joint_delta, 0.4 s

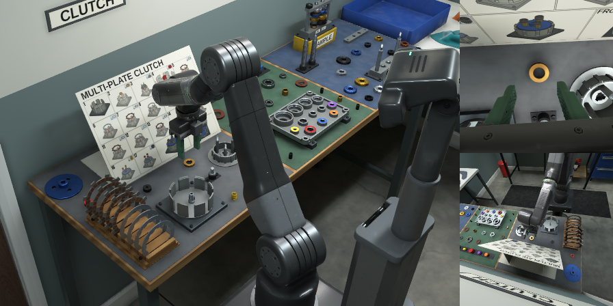R joints 11 42 78 0 61 -12, 575 -169 925, -1 0 -100, 2 -100 0, 55. Torso joints 434. Base. Camera -395 713 1945, 53 -58 -62, -73 -69 2

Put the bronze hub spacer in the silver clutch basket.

R502525496499476498500 B500500500
